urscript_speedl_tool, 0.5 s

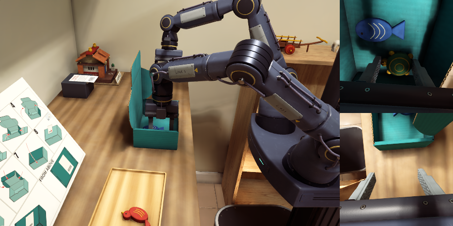R 12 428 1058, -1 93 -38, -100 0 3, 80. L -5 534 802, 1 99 -10, 100 -1 -3, 58. Base. Camera 1393, 3 49 87, 100 -5 0

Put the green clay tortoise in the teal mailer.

speedl(in_tool([0.000, 0.000, 0.000, 0.00, 0.00, 0.00]), a=5) # right
rq_move(68) # right
speedl(in_tool([0.002, 0.000, 0.016, 0.01, 0.00, 0.00]), a=5) # left
rq_move(126) # left
set_base([0.000, 0.000, 0.000])
